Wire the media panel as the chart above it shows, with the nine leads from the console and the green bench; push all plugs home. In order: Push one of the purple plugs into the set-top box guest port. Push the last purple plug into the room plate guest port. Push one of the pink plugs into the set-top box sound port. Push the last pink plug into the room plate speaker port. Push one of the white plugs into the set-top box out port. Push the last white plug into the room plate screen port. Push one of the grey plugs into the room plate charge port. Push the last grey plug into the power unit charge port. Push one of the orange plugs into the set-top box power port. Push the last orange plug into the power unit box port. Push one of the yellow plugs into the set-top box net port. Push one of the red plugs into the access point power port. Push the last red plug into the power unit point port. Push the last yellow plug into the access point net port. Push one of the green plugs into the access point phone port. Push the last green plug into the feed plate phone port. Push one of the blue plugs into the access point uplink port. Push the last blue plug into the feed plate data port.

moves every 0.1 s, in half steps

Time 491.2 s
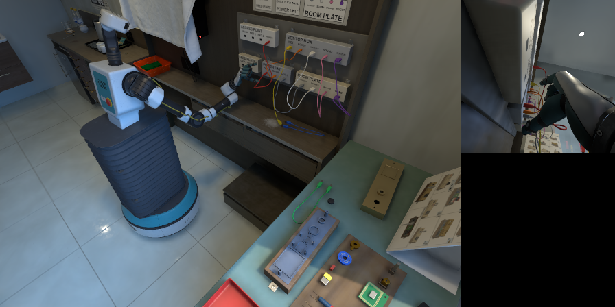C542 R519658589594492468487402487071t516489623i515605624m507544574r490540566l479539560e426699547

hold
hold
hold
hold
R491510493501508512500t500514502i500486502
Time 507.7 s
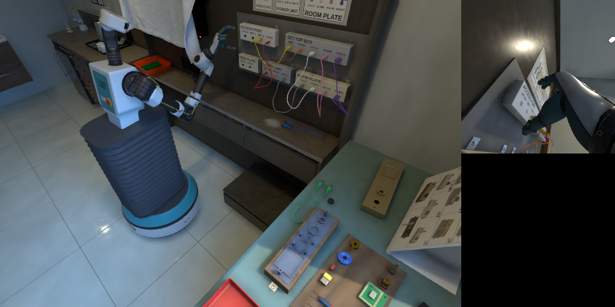C542 R489614610600499505499400499096t515489623i522604625m506601626r490540566l479539559e410699566

hold
R507492487500508500500t500511501i501488501m500488500
R522484467504520500500t500517501
R545480451504530502500t500516501i500488500m500487500
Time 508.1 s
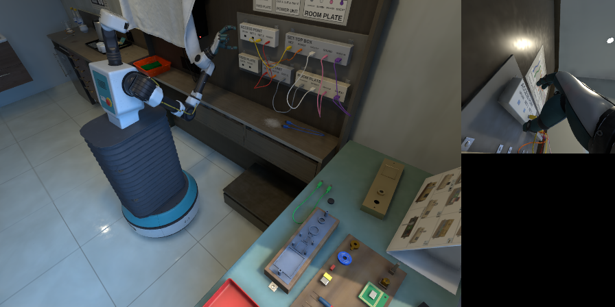C542 R492613607600499499499400498082t516498624i524595626m506595625r490540566l479539559e413698565

R566488444502538502500t499513500i500490499m500488500
R577496449498538502500t499514500i500489500m500488500
R574504459494532501500t500514500i500488500m500488500
R555504474496520500500t500512500i500487500m500488500
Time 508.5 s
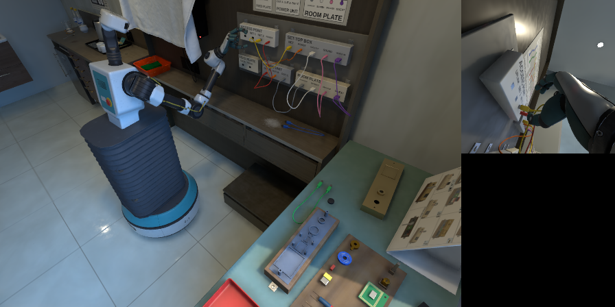C542 R507613595597500474499400499051t515516624i524582625m506581625r490540566l479539559e426692561

R525502489498510500500t500508500i500488500m500489500
Rt501506499i500496500m500496499r500500499
R494496501t500501500i500496500m500497500r499500500
Rt501509498i499494499m500495499r500500499l500500499
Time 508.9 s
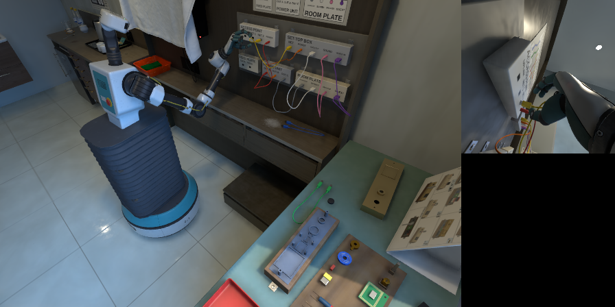C542 R510614594595500470500400500033t515524624i524572625m506572625r490540566l479539559e428691560

Rt502522494i499487497m500488497r500500497l500500497
R500496498t500506499i500497499m500497499r500500499l501500500
R509496493t499491502i501504501m500504501r500500501
R521496488l500500502
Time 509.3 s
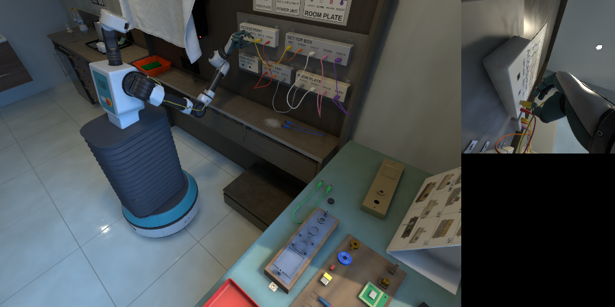C542 R511614593595500470500400500018t516533622i524566624m506566624r490540565l479539559e429690559

R530496484500498502500i500504501l500500501
R530496484m500501501
R525496487
R515496492
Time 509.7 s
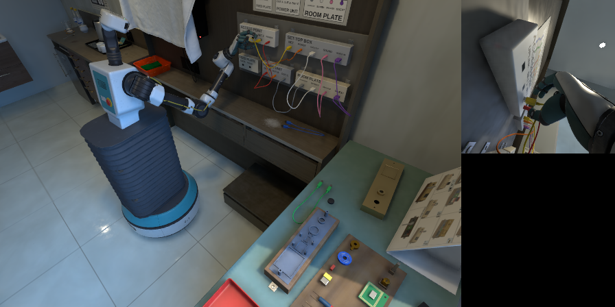C542 R518614590596501471501400500031t515524624i524569625m506570625r490540566l479539559e433689556

R506496495
hold
hold
R496496500t500501500m500499500
Rt500505500i500496500m500495500
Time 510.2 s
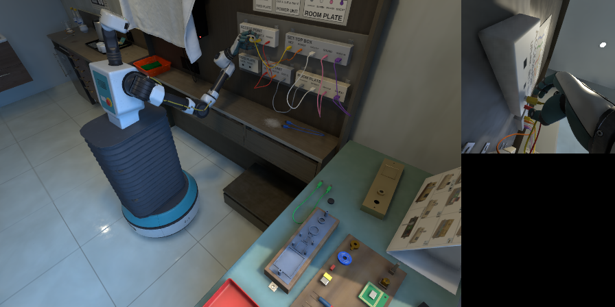C542 R519614590596501471501400500031t515524624i524569625m506570625r490540566l479539559e434688555

Rm500495500
Rt500504500i500496500m500495500
Rt500504500i500496500m500495500
Ri500496500m500495500
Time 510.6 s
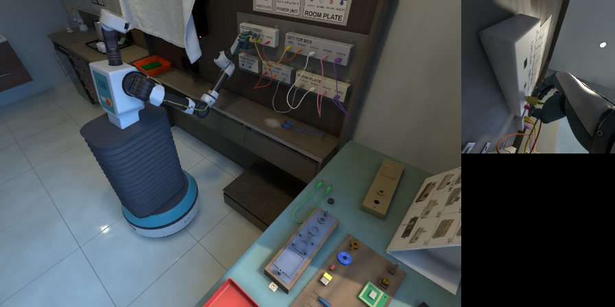C542 R519614590596501471501400500021t515529624i524565625m506564625r490540566l479539559e434688555

Rt500504500i500495500m500495500
Rt500504500i500495500m500495500
Rt500504500i500495500m500495500
Rt500504500i500495500m500494500
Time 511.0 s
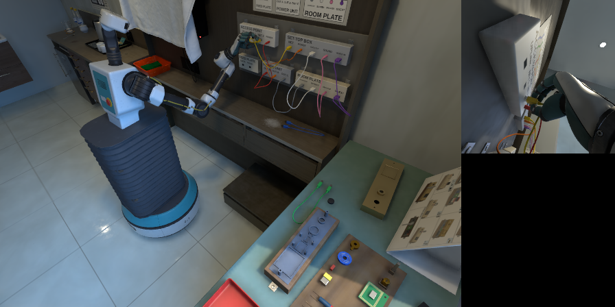C542 R519614590596501471501400500010t515533624i524559625m506558626r490540566l479539559e434688555

Rt500499500i500495500m500500499
Rt500507498i499498499m500497498
Rt501516494i499495497m500493496r500500497l500500498
Rt502524491i498491496m499490495
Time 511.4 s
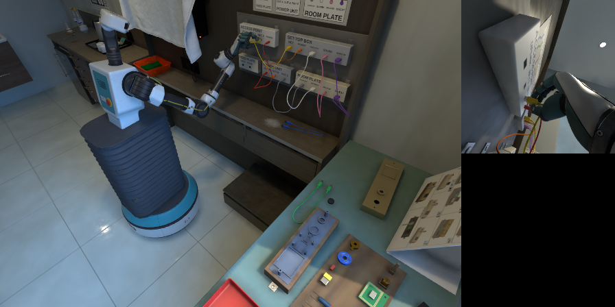C542 R519614590596501471501400500009t515533624i524557626m506556625r490540566l479539559e434688555

Ri498490496m499490495r500500497l501500497
Rm499489495r500500497
Ri498489496l501501498
Rr500500497l500500498
Rl500500498
Rm500490495r500501497l500500498
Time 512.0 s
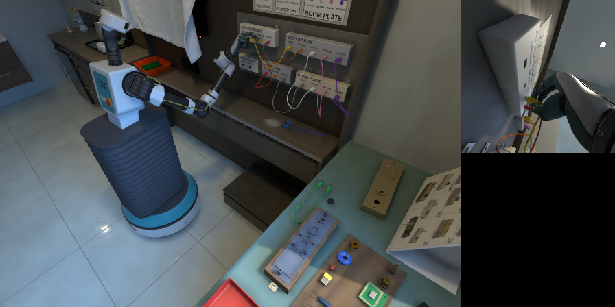C542 R519614590596501471501400500006t515535624i524557625m505556625r490540560l479539554e434688555

R498496500t503527489i497487495m500488494l500501498
R500498502t505534483i497483492m499484491r500501498l500501498
R505500506t505536482i497482492m499483491r500501498
R509502509t505537481i496481491m497482490l500501499
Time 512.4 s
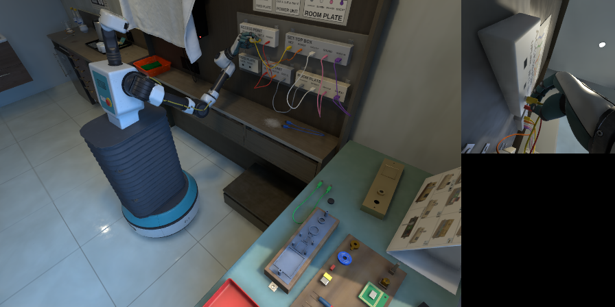C542 R519614590596500470500400500006t516535624i525556625m509556625r490541557l478541552e434688555

R514506513i495482492r499501499l500501499
R516508514
R514506513
R513508511
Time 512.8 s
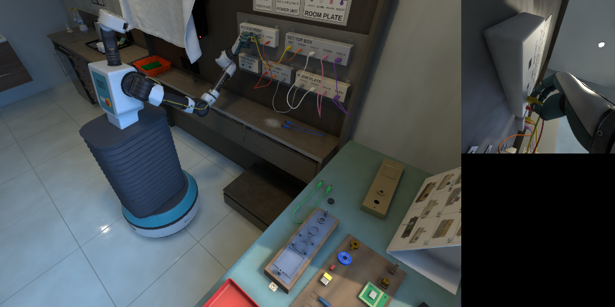C542 R521614590595500470499400499002t515537624i527557625m505552623r490542556l478542551e434687556

Rt505536481m499484492r500501499
hold
hold
R509508511t504537481i492481492
R503502506t503532484i493483493m499488493r500500501l500500501
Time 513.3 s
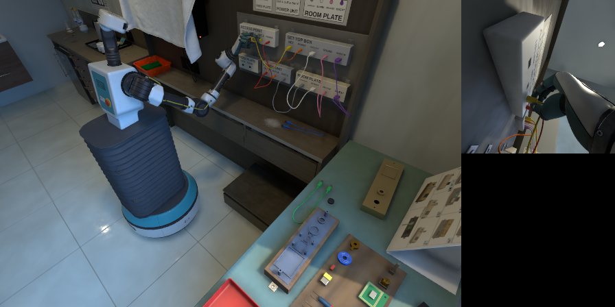C542 R520614590595500470500400499002t516537624i524557625m506551624r490543556l478542551e434687556

R498496500500498500500t501514494i498496497m500501498r500499502
R496494500t499494500i503507499m500514501r500498506l501498505
R494494503500500500500t498487501i501512500m500518502r500498509l501498507
R483492506t498485501i501512500m500518502
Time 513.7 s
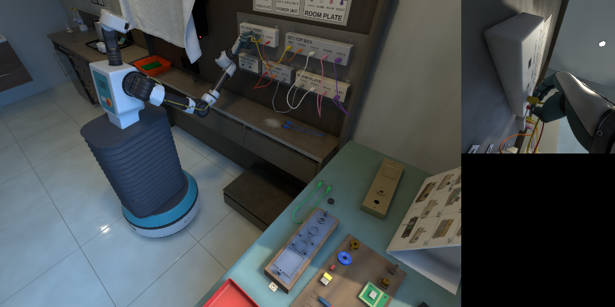C542 R520614591596500471500400499022t515529624i523566625m506566625r490540563l479539557e434687556

R471494509i501507500l500499504
R456496517t500497500i500501500m500502500
R443496527
R432496540m500498500
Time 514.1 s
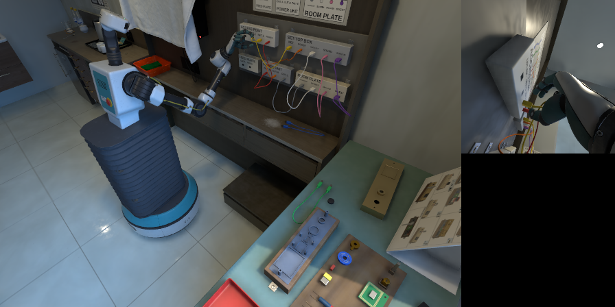C542 R511614595596500471500400499032t515523624i523570625m506571625r490540566l478539560e429690560

R429496546t500501500
R432494542502500500500
R442488525506500503500
R463476490513496511500
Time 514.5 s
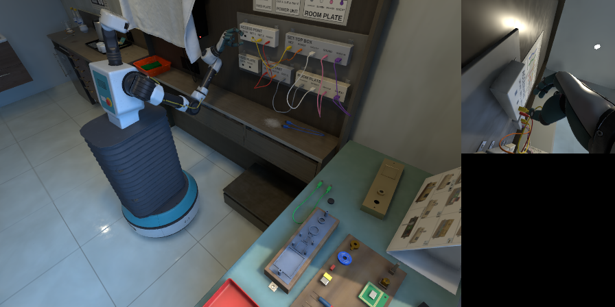C542 R500613602596502471501400497031t515524624i523569625m506570625r490540566l478539560e419691569

R484462451520494516500
R501450421527492525500
R508444411530490533500
R508442413529486539500
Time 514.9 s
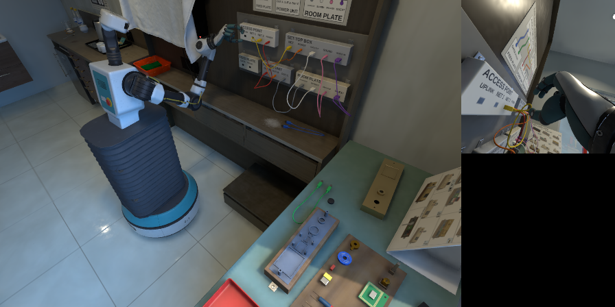C542 R499605589595522478518404480031t515524624i523569625m506570625r490540566l478539560e422686573

R505446419527482541500
R504454425524480535500
R503466437519482528500
R500480462510490515500
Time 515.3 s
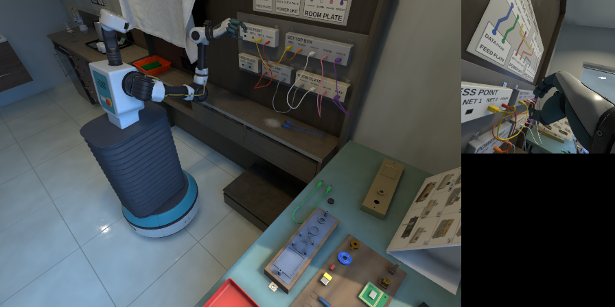C542 R501598573587549498546417469031t515524624i523569625m506570625r490540566l478539560e433672574

hold
hold
R496494500
R498494498502500500500
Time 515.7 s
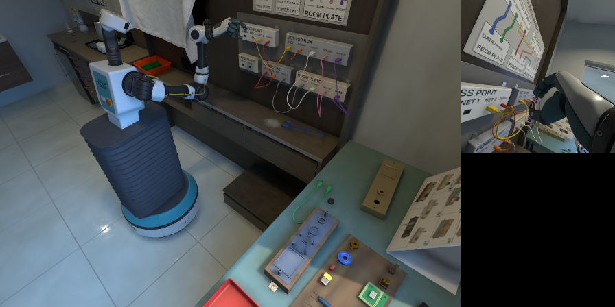C542 R501597573587549499547417469031t515524624i523569625m506570625r490540566l478539560e434671573

R498496496
hold
Rt500499500i500502500m500499500
Rt500492501i499511502m500492496
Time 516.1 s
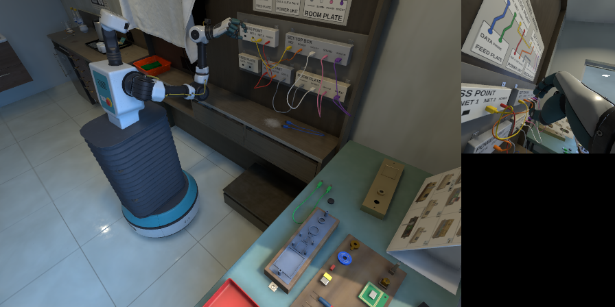C542 R501597573587549499547417468031t515524624i523570625m506570625r490540566l478539560e434671573

Rt500479502i496524502m499481479
R496496500t500470500i495530499m500475460
Rt500473497i494524496m501484459
Ri495512497m501496476
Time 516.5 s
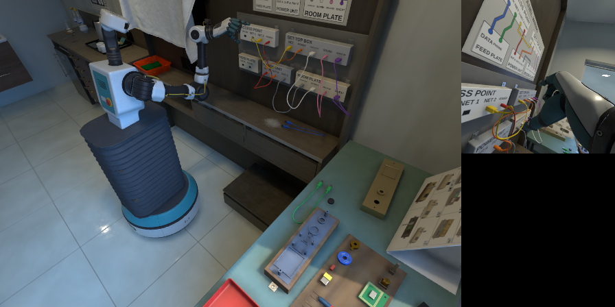C542 R501597573587550499547417468066t515492624i517603625m506543581r490540566l478539560e434671573

Rm500498491
Rm500500495
hold
hold
hold
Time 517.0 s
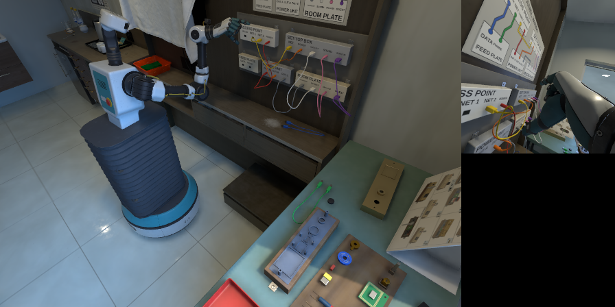C542 R501597573587550499547417468071t515488623i515605624m506544574r490540566l478539560e434671573

hold
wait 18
B501498497
B503494488
B506487475
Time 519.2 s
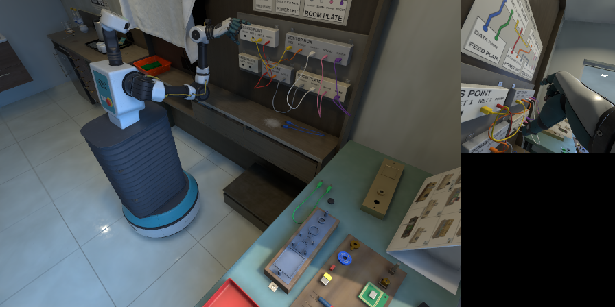C542 R503597568587549497546417467071t515488623i515605624m506544574r490540566l478539560e436671571

B508479462
B510472451
B512467442
B514463434
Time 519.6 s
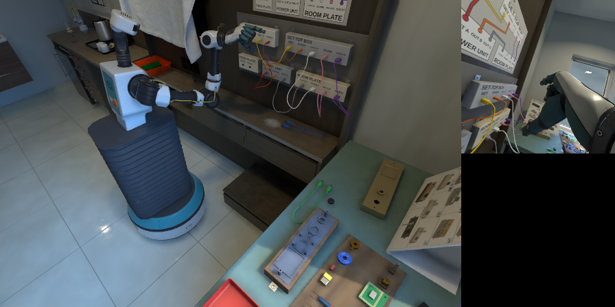C542 R518597536585550483540417460071t515488623i515605624m506544574r490540566l478539560e451671552

B515460428
B515459425
B515459424
B515459426
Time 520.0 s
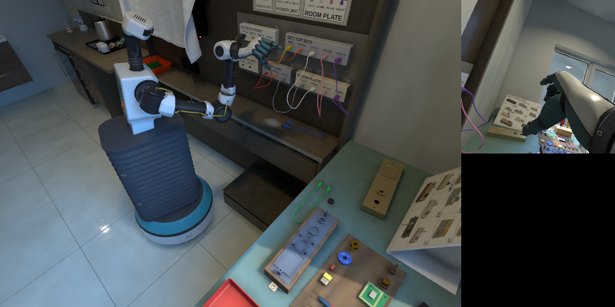C542 R530597488579550464530417452071t515488623i515605624m506544574r490540566l478539560e467671519

B514462431
B512466439
B511471448
B509478459
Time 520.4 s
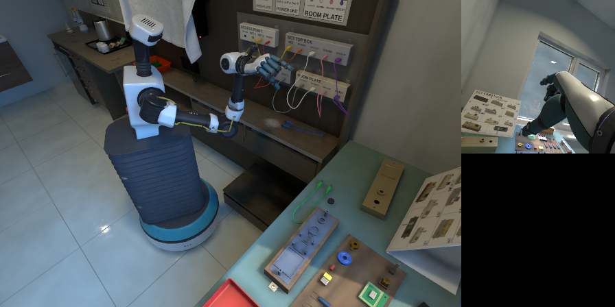C542 R531597448572550451521418448071t515488623i515605624m506544574r490540566l478539560e475671489

B507484470
B504491484
hold
hold
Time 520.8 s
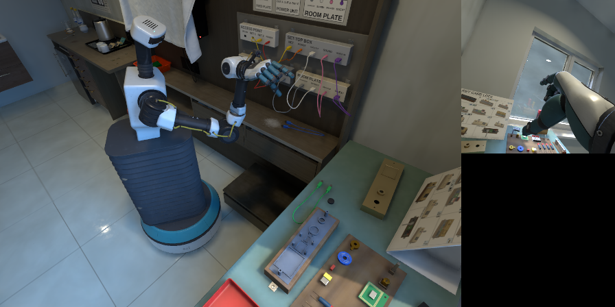C542 R530597439570549448519417447071t515488623i515605624m506544574r490540566l478539560e477671479

hold
hold
hold
R498498500
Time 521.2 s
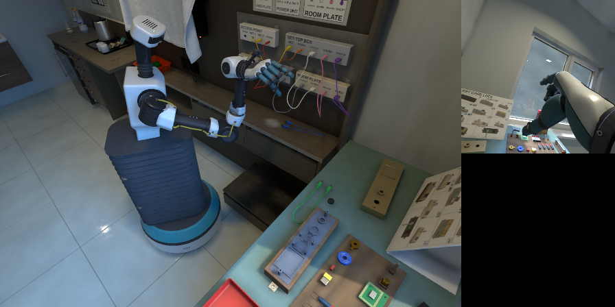C542 R531597439570550448519417447071t515488623i515605624m506544574r490540566l478539560e477671479

hold
hold
hold
hold
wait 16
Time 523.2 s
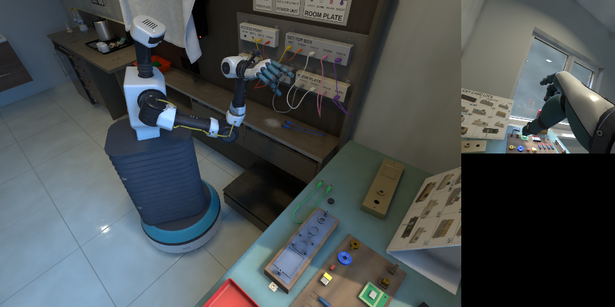C542 R530597439570550448519417447071t515488623i515605624m506544574r490540566l478539560e477671479

R507522495508494503500t500517502i500482502
R520554486517488506500
R534582476525484509500t500515501i500486501
R539596473530484513500t500510500i500490500
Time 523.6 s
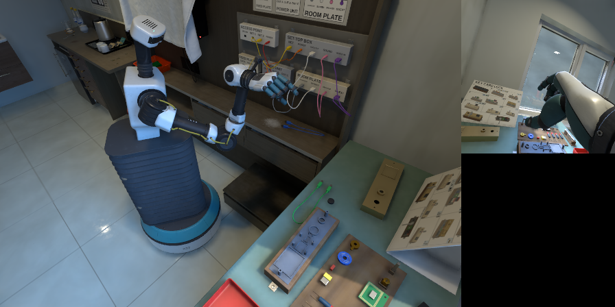C542 R536610436571559461528426439045t515506625i515587626m506544574r490540566l478539560e475675471

R543602473532482516500t500511500i500489500
R545602473530482517500t500512500i500490500
R547602470531484521500t500510500i500488500
R549602468531486523500t500509500i500494500
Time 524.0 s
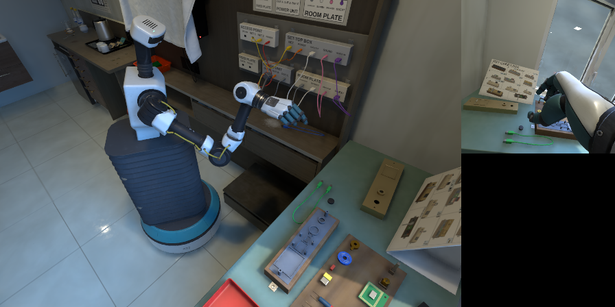C542 R545630432567572481542443430027t515517625i515575626m506544574r490540566l478539560e469682454

R548600466529486523500t500499500
R548602464527484523500t501508498i501488497m500500499r500500499l501501499
R546602465527484521500t501503500i500498500m500500501r500500501l501500500
R546604463527484521500t501512498i501489498m500500499r500500499l500500499
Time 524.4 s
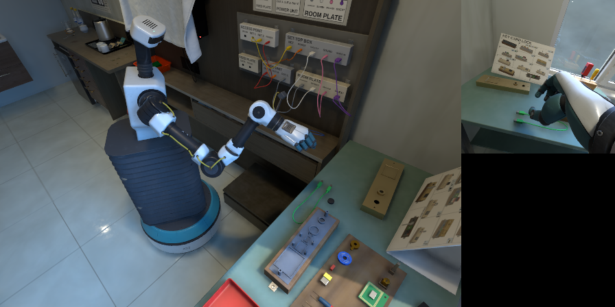C542 R556656424553585506559469426016t515524624i516567625m506544574r490540566l479539559e462682438

R542606463526484519500t499500501i499504501m500500501r500500501l500500501
R538606463528482517500t499498500
R532608462529482511500
R528606461529482507500t500498500
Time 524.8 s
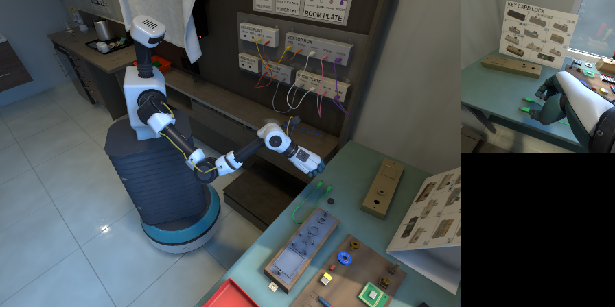C542 R563676418542587527569489429017t515524624i515568625m506544575r490540566l479539560e456681428

R522594465527486503500l500500499
R517574472522490499500
R508540485512494497500
hold
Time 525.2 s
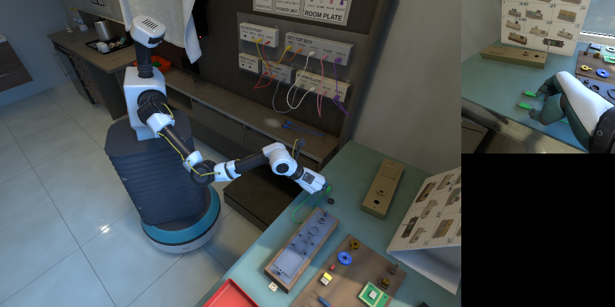C542 R566692413537582543575501434018t515524624i515569625m506544575r490540566l478539559e454680424

hold
R498496502
hold
R500502504
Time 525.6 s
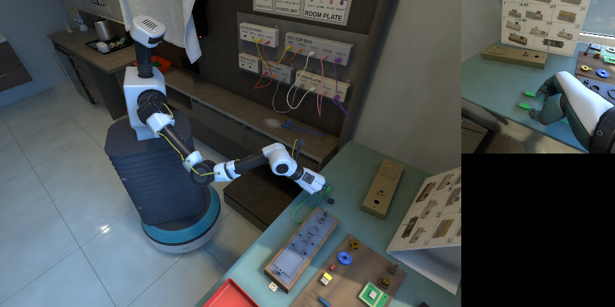C542 R566692413538582543575500434018t515524624i515569625m506544575r490540566l478539559e453680424

R503510510
R506522513500498500500
R510530517
R512532519
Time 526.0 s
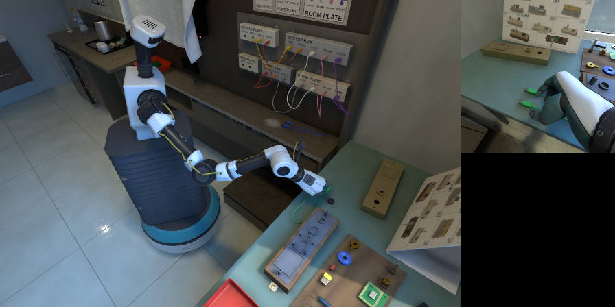C542 R568698415537582544576500435018t515524624i515569625m506544575r490540566l478539559e455682427

R510528517500500500500
R508522513
R505514511500500500500
R501508508
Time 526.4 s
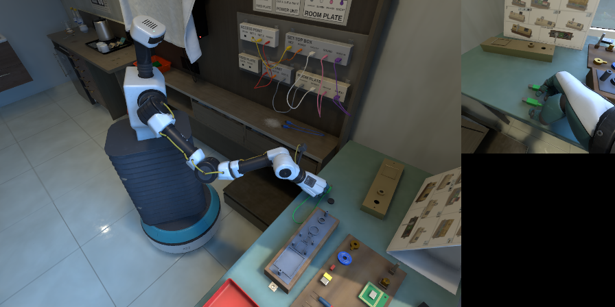C542 R570703417537582544576501435018t515524624i515569625m506544575r490540566l478539559e456683431

R498500504
hold
Ri500501500
hold
Rt500505500i500495500
hold
Ri500495500
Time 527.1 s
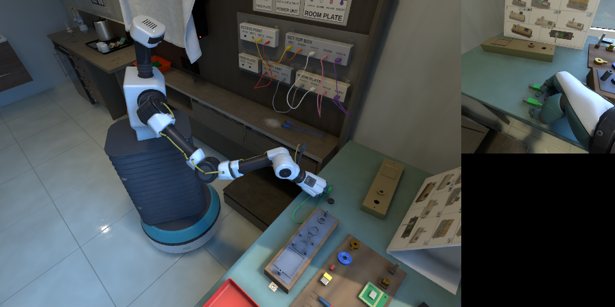C542 R571703418537582544576501435015t516526624i515567626m506544575r490540566l478539559e456683431

Rt499504500i500494500
Rt499504500i500494500
Rt499504500i500494500
Rt499505500i500494500
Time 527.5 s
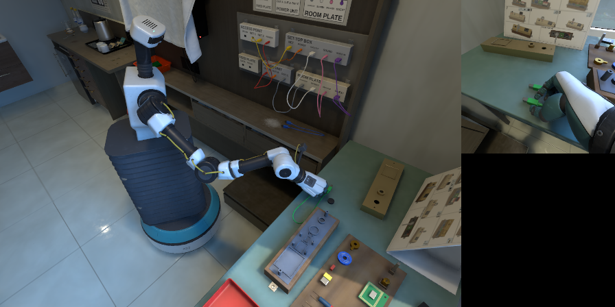C542 R571703418537582544576500435006t516531625i516560626m506544575r490540566l478539559e456683431

Rt499505500i501494500
Rt499505500i501493500
Rt500503499i501495498
Rt500508497i501491496m500500498r500500498l501500499
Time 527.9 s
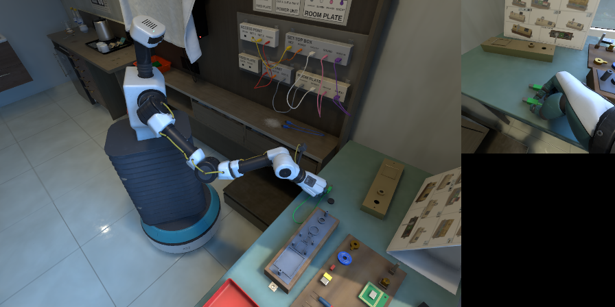C542 R571703418537582544576500435002t516533625i516557627m506544575r490540566l478539559e456683431

Rt500512496i502488495m500500497r500500497l501500497
Rt500513496m500500497r500500497
R498490500m500500497r500500497l501500497
R496480500m500500497r500500497
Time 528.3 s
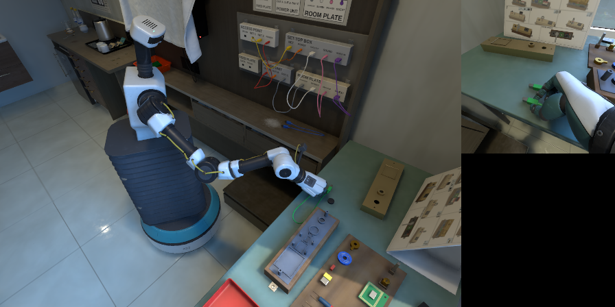C542 R570703418537582544576501435001t516534624i516556626m506544571r490540563l479539556e457683431

R496464498t500511497i501490497m500500497r500500497l500500498
R494452497t500507498i501493498m500500497r500500497l500500498
R493448495t501505498i501494498m500500497l500501498
R492454497r500501499
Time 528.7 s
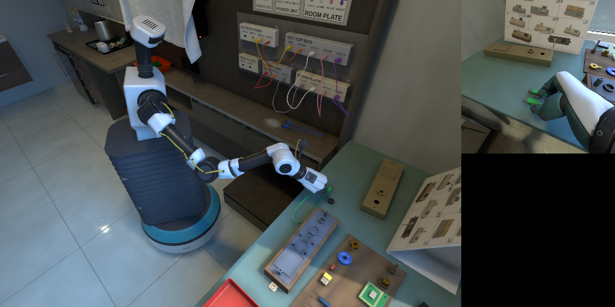C542 R570695417537582544576501435002t515534624i516556626m506544567r490540560l479540554e457681429

R494470499r500502499l500501500
hold
hold
hold
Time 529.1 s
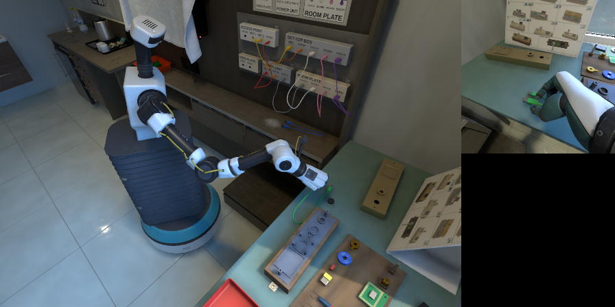C542 R570692416537582544576501435002t516533624i516556626m506544566r490542559l479540553e457680428

R495464507493502495500t501508498i501493498
R493430511487506491500t501509498m500500499
R491396509482508486500l500501499
R491382507480510484500i502491497m500500499r500501499
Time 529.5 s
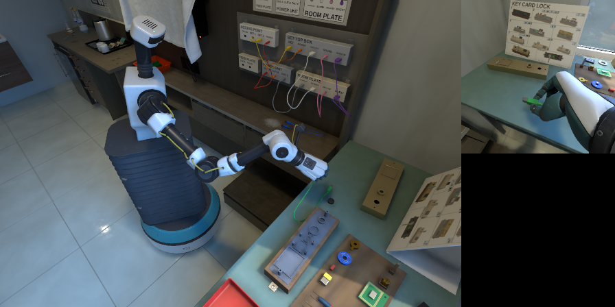C542 R569677417545583534572489432001t516534624i516556626m506544566r490542559l478541553e458680428

R490372503478512482500i502492497
R488372501480514482500i502491497m500500499
R486370498482516480500t501510497i501490496m500501498r499500499l500500499
R481372492482518480500t501509498i501491497
